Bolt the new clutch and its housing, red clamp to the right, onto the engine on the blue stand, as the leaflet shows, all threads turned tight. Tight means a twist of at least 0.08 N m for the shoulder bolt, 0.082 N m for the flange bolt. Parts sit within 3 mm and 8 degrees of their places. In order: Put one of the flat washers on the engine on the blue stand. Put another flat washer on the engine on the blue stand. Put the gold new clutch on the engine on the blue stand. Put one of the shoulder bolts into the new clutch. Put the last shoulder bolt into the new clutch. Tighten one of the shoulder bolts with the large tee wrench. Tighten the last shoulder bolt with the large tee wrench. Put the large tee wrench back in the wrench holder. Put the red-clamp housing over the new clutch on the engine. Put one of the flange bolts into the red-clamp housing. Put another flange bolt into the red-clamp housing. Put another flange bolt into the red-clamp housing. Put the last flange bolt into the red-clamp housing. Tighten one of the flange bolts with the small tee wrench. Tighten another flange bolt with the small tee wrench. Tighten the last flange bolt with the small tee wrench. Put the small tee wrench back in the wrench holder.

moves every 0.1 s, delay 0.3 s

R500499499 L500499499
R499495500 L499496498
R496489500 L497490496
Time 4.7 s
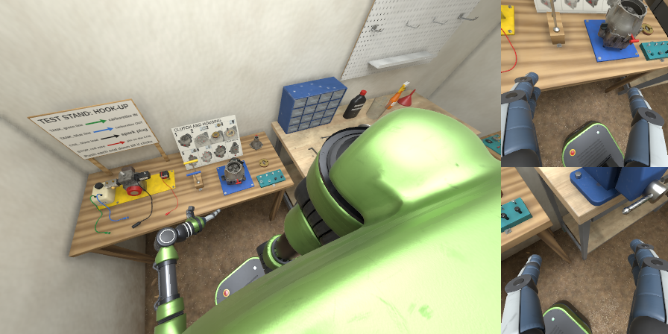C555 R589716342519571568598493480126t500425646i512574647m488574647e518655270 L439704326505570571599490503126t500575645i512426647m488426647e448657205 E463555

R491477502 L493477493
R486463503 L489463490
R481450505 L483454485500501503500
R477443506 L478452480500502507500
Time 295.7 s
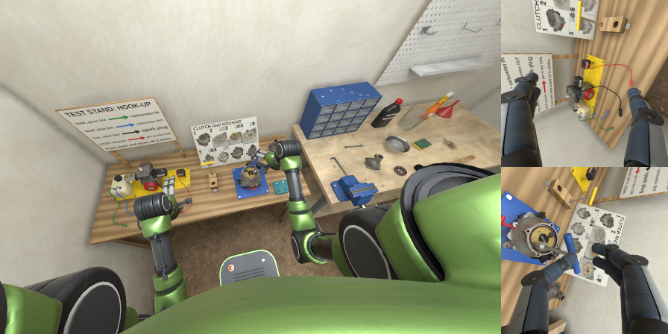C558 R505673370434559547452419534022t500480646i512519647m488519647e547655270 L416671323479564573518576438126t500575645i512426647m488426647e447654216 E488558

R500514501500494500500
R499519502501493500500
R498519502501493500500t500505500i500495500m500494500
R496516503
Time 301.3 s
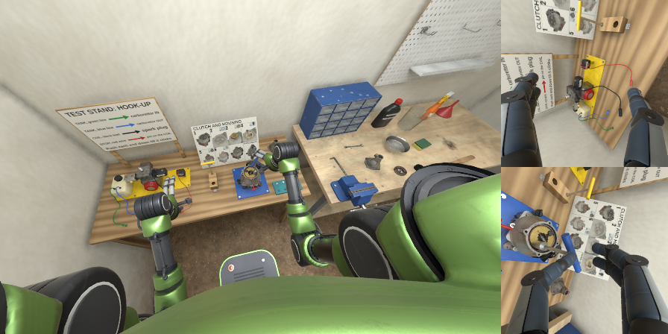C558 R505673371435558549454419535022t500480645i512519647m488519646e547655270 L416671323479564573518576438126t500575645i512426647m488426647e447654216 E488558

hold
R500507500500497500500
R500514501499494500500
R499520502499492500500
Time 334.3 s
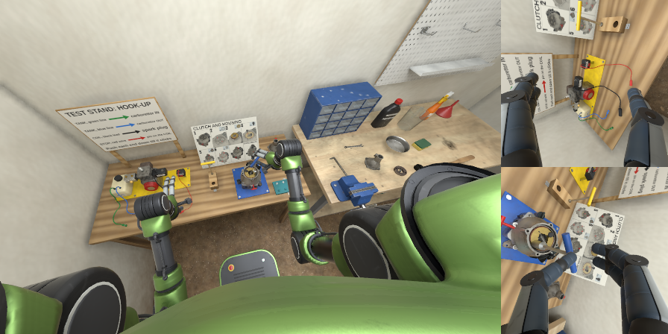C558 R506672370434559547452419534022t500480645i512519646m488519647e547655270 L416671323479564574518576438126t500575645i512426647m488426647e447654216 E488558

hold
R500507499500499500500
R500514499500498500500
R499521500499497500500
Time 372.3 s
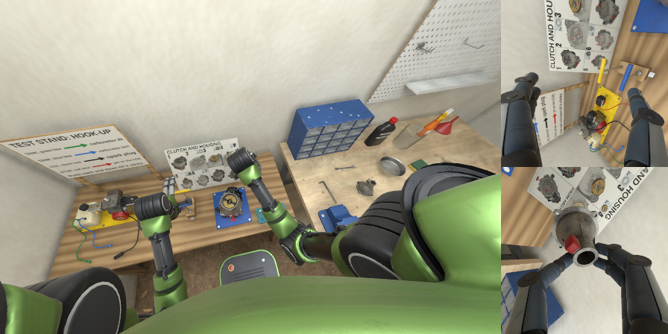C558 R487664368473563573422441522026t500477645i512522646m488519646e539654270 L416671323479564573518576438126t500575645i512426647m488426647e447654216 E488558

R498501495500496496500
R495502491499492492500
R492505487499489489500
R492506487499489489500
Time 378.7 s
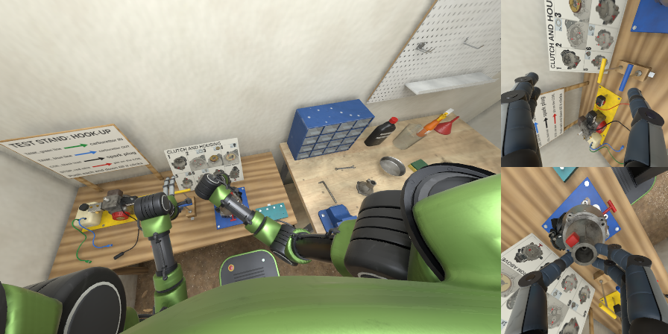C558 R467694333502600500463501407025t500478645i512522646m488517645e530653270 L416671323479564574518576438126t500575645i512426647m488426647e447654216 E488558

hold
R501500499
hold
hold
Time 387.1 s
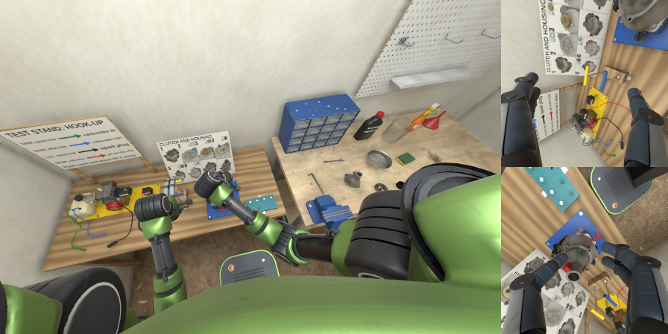C558 R467685333501600501463502407050t500466645i512533646m488533646e529653272 L415670324479564574517577438126t500575645i512426647m488426647e446654217 E488558

hold
hold
hold
hold
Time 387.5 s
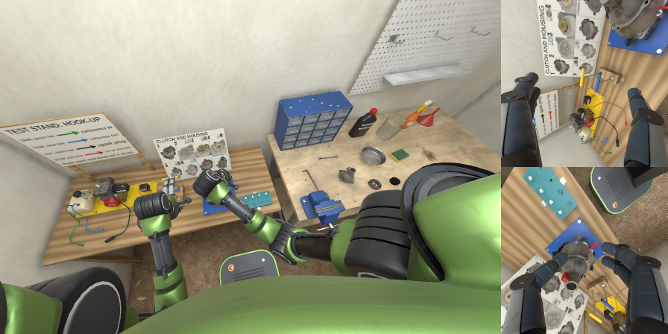C558 R467685334502600501463501407050t500466645i512533646m488533646e529653272 L415671324479564573518576438126t500575645i512426647m488426647e446654217 E488558

hold
hold
hold
hold
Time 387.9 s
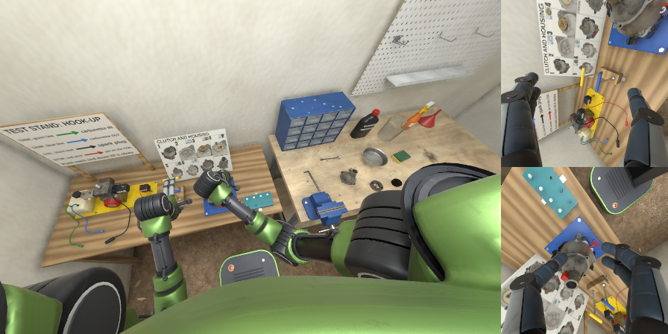C558 R468685332502600501463501407050t500466645i512533646m488533646e531653270 L416671323479564574518577438126t500575645i512426647m488426647e447654216 E488558

hold
hold
Rt500499500i500501500
Rt500494502i500506502m500506502
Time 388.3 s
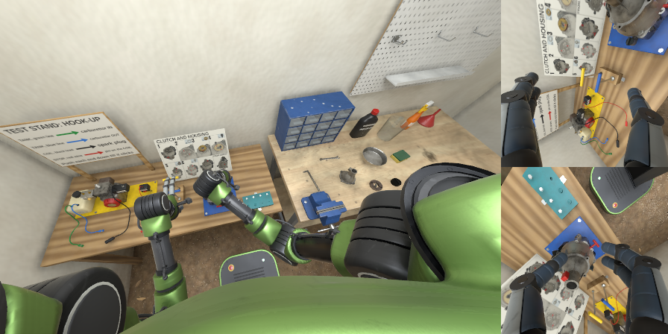C558 R468685333502600501463501407050t500466645i512533646m488533646e530653270 L416671323479565573518576438126t500575645i512426647m488426647e447654216 E488558

Rt500481503i500518503m500518503
Rt500471503i500532502m500532502
Rt500468499i500533499m500533499
Ri500522497m500522497
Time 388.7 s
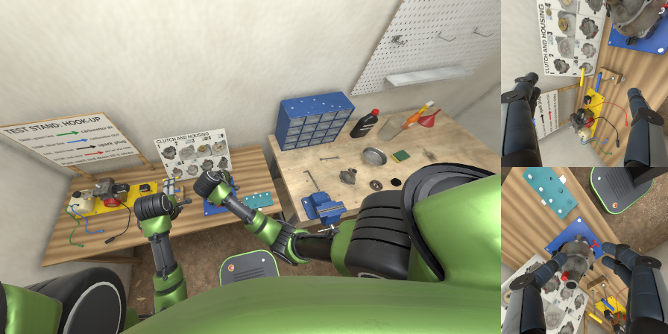C558 R468685333502600501463501407056t500463646i512536647m488536648e530653271 L416671323479564574518577438126t500575645i512426647m488426647e447654216 E488558

Rt500486497i500512497m500512497
hold
Rt500497499
R501500499501501501500t500504500i500496500m500497500
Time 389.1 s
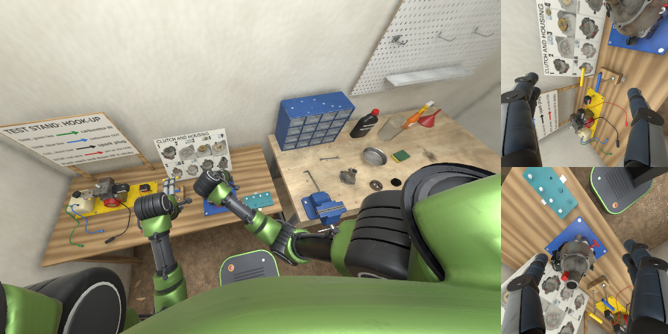C558 R468685333502600501463501407120t500431647i512568648m488568648e530653270 L416671323479564573518576438126t500575645i512426647m488426647e447654216 E488558

R503503500506506507500t500512500i500488500m500489500
R506507500511513513500m500489500
R510514501513525518500t500510499i500490499m500490499
R514520503511536521500t500510499i500490499m500490499
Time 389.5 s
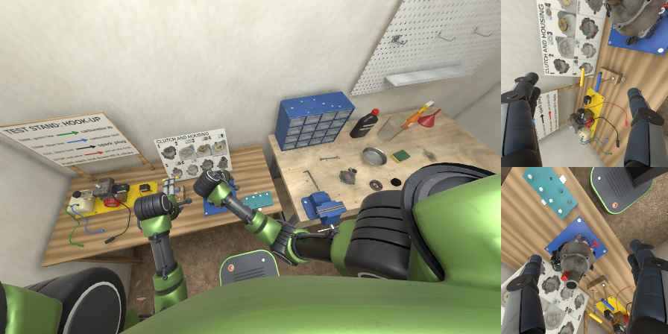C558 R468685333501600501463501407126t500426646i512572647m488572647e530653270 L416671323479564574518576438126t500575645i512426647m488426647e447654216 E488558

R516525505507544520500t500510500i500489500m500489500
R517528507502549519500t500511500i500488500m500488500
R517530507498551518500t500512499i500487497m500488498
R516530508495551518500t500511496i500488493m500488494
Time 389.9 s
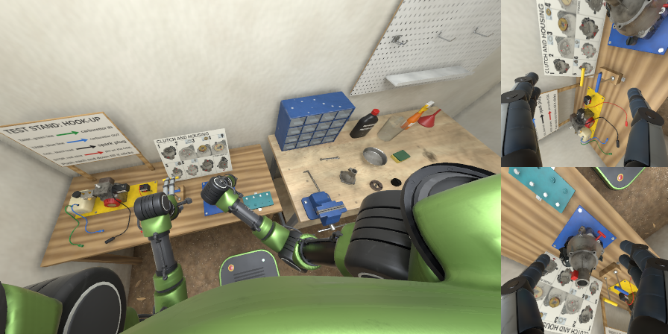C558 R470689334486598515441504419101t500440646i512558647m488558647e538655265 L416671323479564574518576438126t500575645i512426647m488426647e447654216 E488558

R516529508494550518500t500512490i500487486m500487488
R517529508493550518500t500513485i500488487m500488486
R517529507491550517500t500512488i500489491m500489490
R517529507489550516500t500511493i500490497m500490495
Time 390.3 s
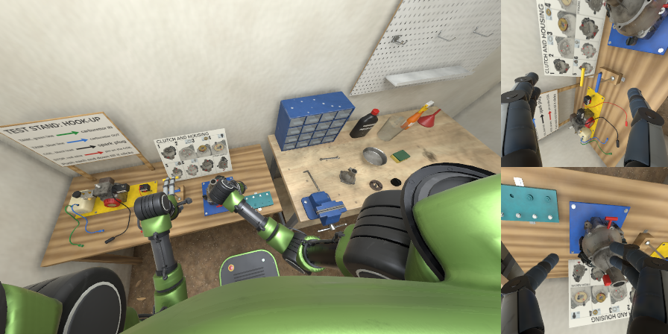C558 R475699336476594526407486465071t500454645i512542644m488543645e541655264 L416671323479564573518576438126t500575645i512426647m488426647e447654216 E488558

R517529507488550516500t500510497i500490499m500490498
R517529508487550515500t500511499i500487499m500487499
R516529508486549514500t500504499i500498499m500498499
R516528508485549513500t500508497i500495498m500495498
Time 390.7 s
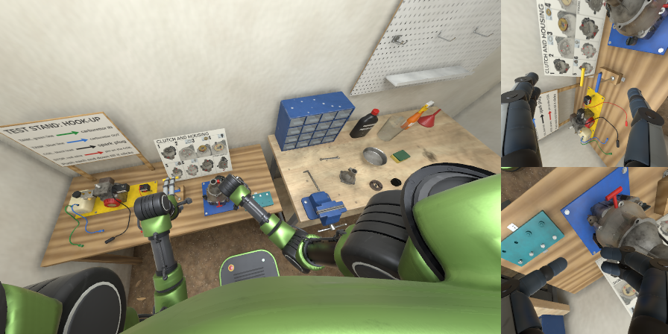C558 R480710339475591532409466524042t500469630i512528631m488528631e541655266 L416671323479564574518576438126t500575645i512426647m488426647e447654216 E488558

R516528508484550511500t500505500i500496500m500496500
R516529508482551508500t500504501i500496501m500496501
R515529509479552503500t500501501i500500501m500499501
R514528509476550499500t500506497i500495498m500495498
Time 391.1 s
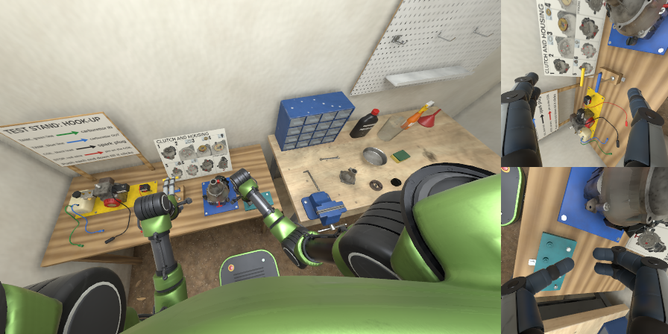C558 R486721343478593531451462579022t500480628i512519630m488519630e541655270 L416671323479564573518576438126t500575645i512426647m488426647e447654216 E488558

R512523508475543494500t500502500i500499500m500498500
R509517506477534491500t500503499i500497499m500497499
R506509504484520492500t500498502i500501501m500501501
hold
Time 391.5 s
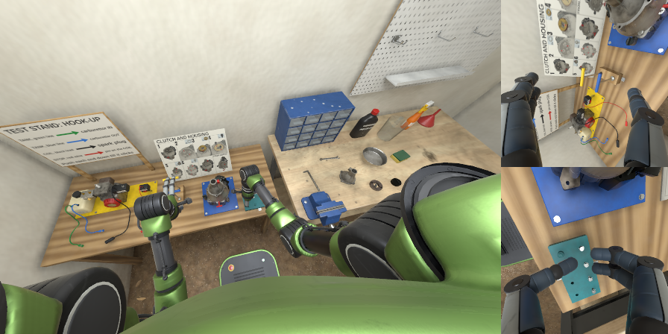C558 R491730345488597520500480598016t500483629i512516630m488516630e538653278 L416671323479564574518577438126t500575645i512426647m488426647e447654216 E488558

hold
hold
R500499498500500500500
hold
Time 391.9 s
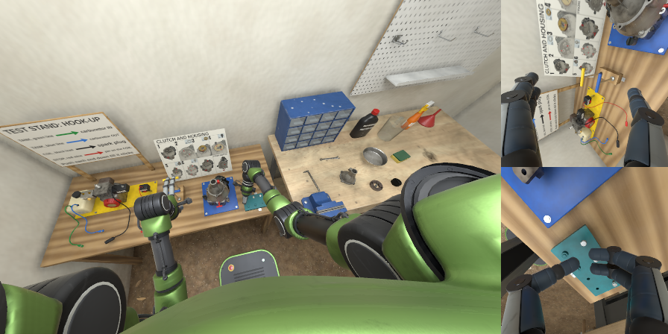C558 R494735346500600500529500596013t500484629i512514630m488515630e534649290 L416671323479565573518576438126t500575645i512426647m488426647e447654215 E488558

hold
R500504500500501500500
R501510501
R501518501501502501500
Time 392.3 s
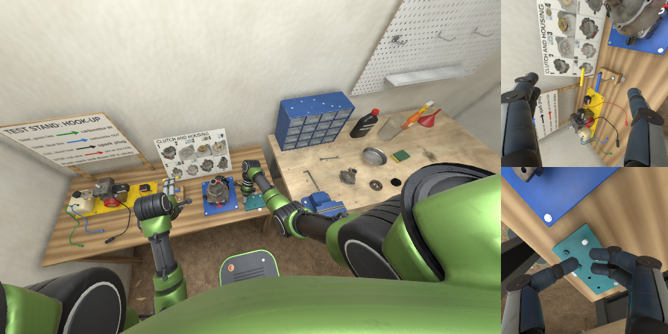C558 R494735347500600500530500595014t500484629i512515630m488515630e534649291 L416671323479564574518577438126t500575645i512426647m488426647e447654216 E488558

R501524501501502501500
R501524500
R500520500
R500514500
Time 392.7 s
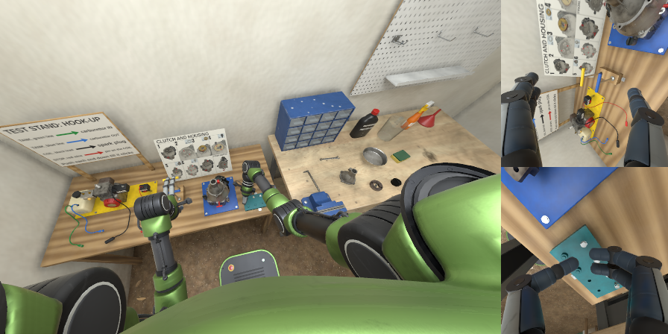C558 R494738347500600500531500595014t500484629i512515630m488515630e533648292 L416671323479564573518576438126t500575645i512426647m488426647e447654216 E488558

R500509499
R501504499
hold
hold
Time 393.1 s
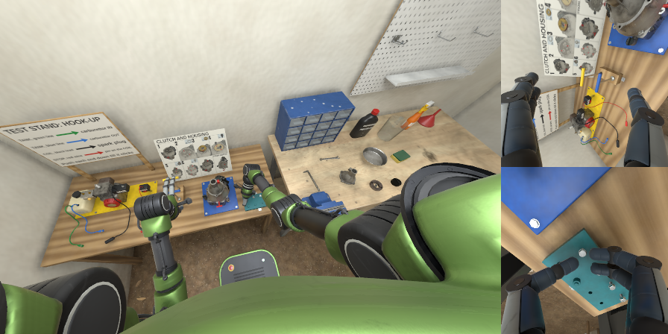C558 R494745347500600500532500595014t500484629i512515630m488515630e531646296 L416671323479564573518576438126t500575645i512426647m488426647e447654216 E488558

hold
Rt500504500i500496500m500496500
Rt500505500i500495500m500495500
Rt500505500i500495500
Rt500505500i500495500m500495500
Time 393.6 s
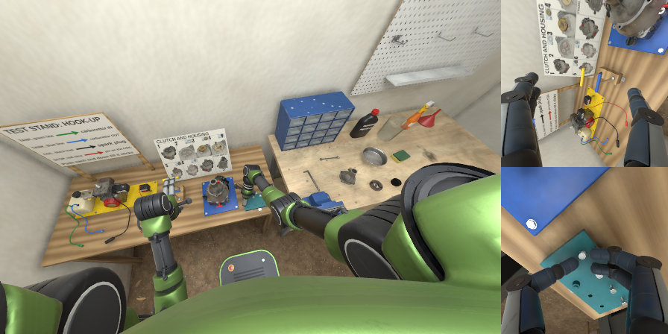C558 R494746347500600500532500595014t500484630i512515630m488515630e531645297 L416671323479564574518576438126t500575645i512426647m488426647e447654216 E488558

Rt500505500i500495500m500495500
Rt500503500i500495500m500495500
Rt500501499i500499499m500501500
Rt500502498i500498498m500500499
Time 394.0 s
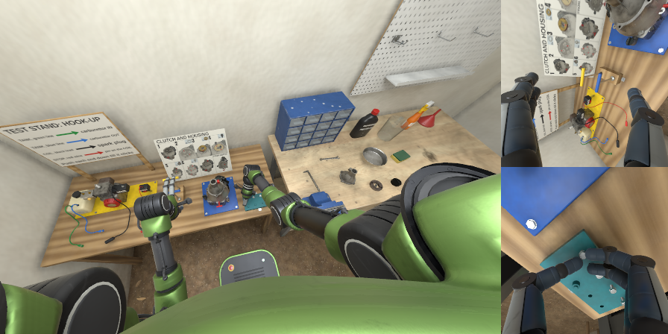C558 R494746347500600500532500595003t500490630i512509631m488509630e531645297 L416671323479564573518576438126t500575645i512426647m488426647e447654216 E488558

hold
Rt500502499i500497499
hold
hold
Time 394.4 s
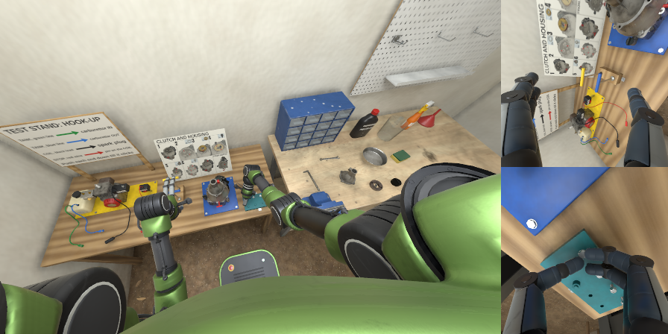C558 R494746347500600500532500595000t500491629i512509631m488507630e531645297 L416671323479564573518576438126t500575645i512426647m488426647e447654216 E488558

R500498499
R500497499
R500494499
R501490499
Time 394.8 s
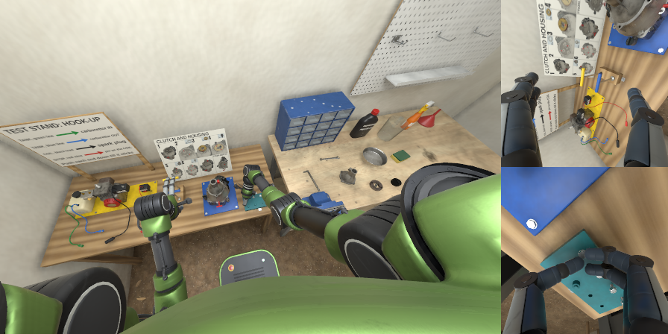C558 R494746347500600500532500595000t500491629i512509631m488507630e531645297 L416671323479564574518576438126t500575645i512426647m488426647e447654216 E488558

R501485499
R501482499
R500483499
R500486499
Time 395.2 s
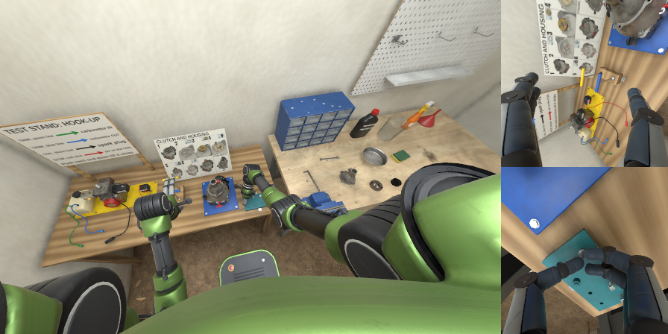C558 R494744347500600500532500595000t500491629i512509631m488507630e532646296 L416671323479564573518576438126t500575645i512426647m488426647e447654216 E488558

hold
hold
R501498499
hold
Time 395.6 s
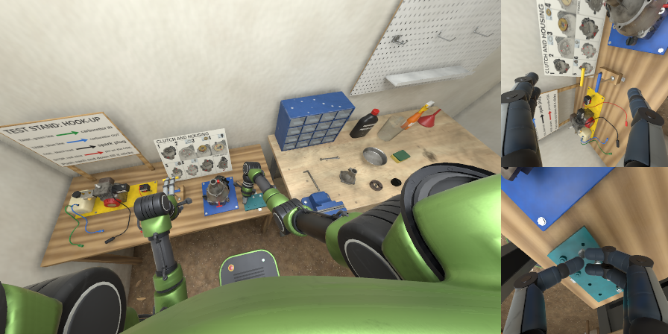C558 R494739347500600500532500595000t500491629i512509631m488507630e533648293 L416671323479564574518576438126t500575645i512426647m488426647e447654216 E488558

R501499499
hold
R498496499500501500500
R494490501
R487479502500502500500
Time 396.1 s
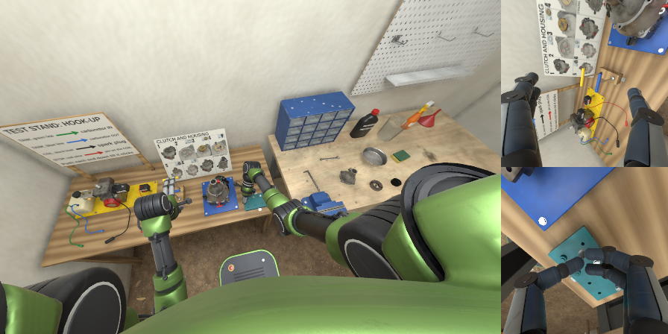C558 R494738347500600500532500595000t500491629i512509631m488507630e533648292 L416671323479564573518576438126t500575645i512426647m488426647e447654216 E488558

R479465504501503499500
R472453505502504500500
R467445506503505500500
R465442506503505501500
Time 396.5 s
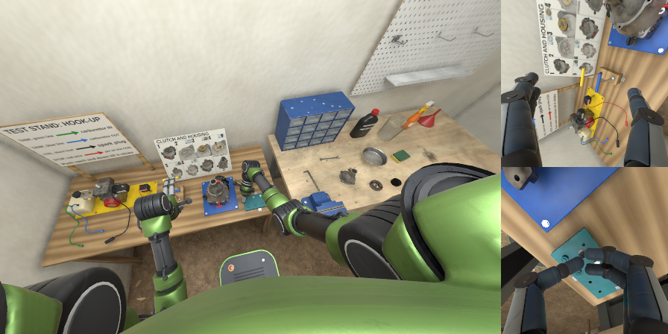C558 R492736348500600500533500594000t500491629i512509631m488507630e533648292 L416671323479564573518576438126t500575645i512426647m488426647e447654216 E488558

R464441506504505502500
R461450507503505501500
R457466508500505499500
R459485507498504497500
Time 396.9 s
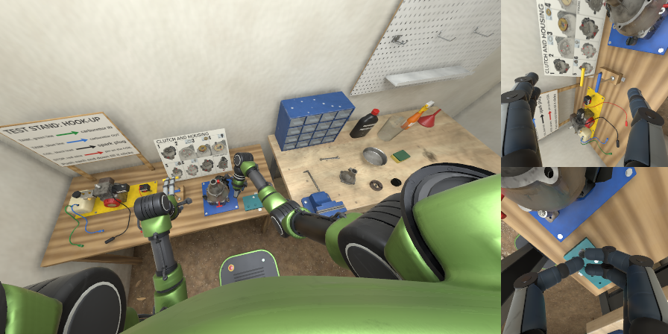C558 R480716350500600504539497592000t500491629i512509631m488507630e530648291 L416671323479564574518576438126t500575645i512426647m488426647e447654216 E488558

R468502504
R480510501
R489511499
R495508498500500501500
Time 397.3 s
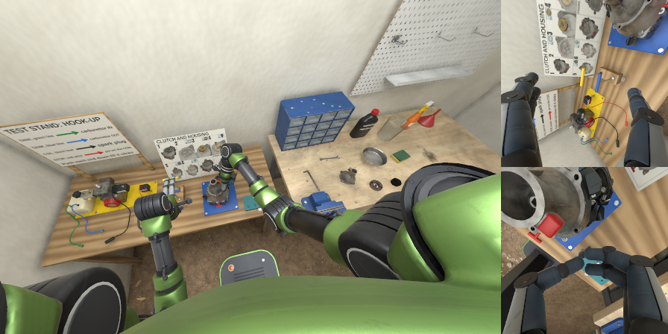C558 R467706353501600504543496590000t500491629i512509631m488507630e523644295 L416671323479564574518576438126t500575645i512426647m488426647e447654216 E488558

hold
hold
hold
hold
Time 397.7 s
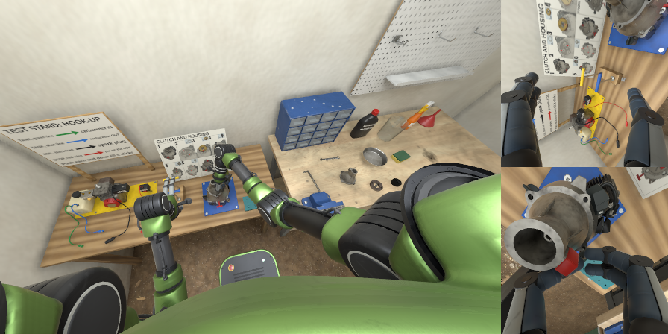C558 R462709353502600503544496590000t500491629i512509631m488507630e520641298 L416671323479564573518576438126t500575645i512426647m488426647e447654215 E488558

R501500500
R502501500
R503502500499500501500
R503503501
hold
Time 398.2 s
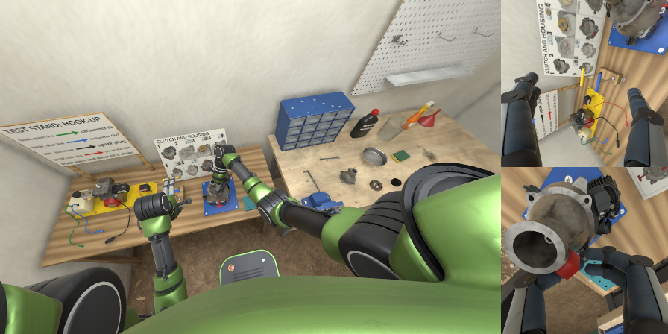C558 R462710353502600503544496590000t500491629i512509631m488507630e520641298 L416671323479564573518576438126t500575645i512426647m488426647e447654216 E488558

R502502500
R501502499
R501502499
R501502499
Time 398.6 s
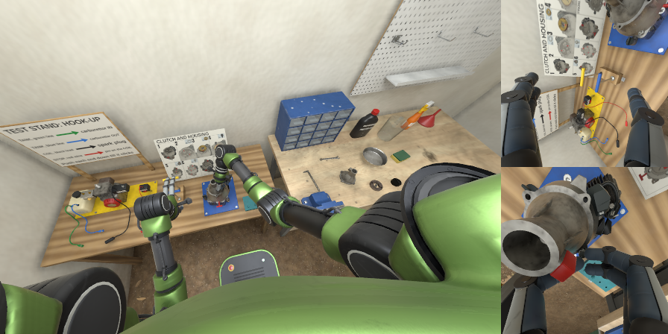C558 R462711353501600502544497590000t500491629i512509631m488507630e520641299 L416671323479564574518576438126t500575645i512426647m488426647e447654216 E488558

hold
hold
hold
Ri500497497
